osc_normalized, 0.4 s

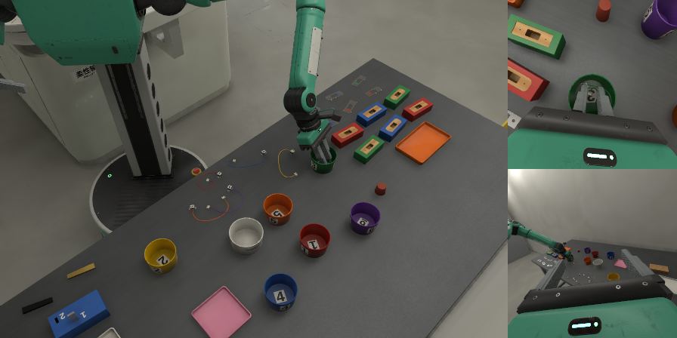R 548 -54 414, 23 97 -7, 97 -23 1, 110. L 406 688 36, 29 40 -87, 80 -60 -1, 19. Camera 1259 443 1010, -65 2 -76, 5 100 -1

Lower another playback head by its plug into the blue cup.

[0.001, 0.002, 0.000, 0.000, 0.000, 0.000, -1.00, -0.025, -0.030, 0.071, 0.000, 0.000, 0.000, 0.70]
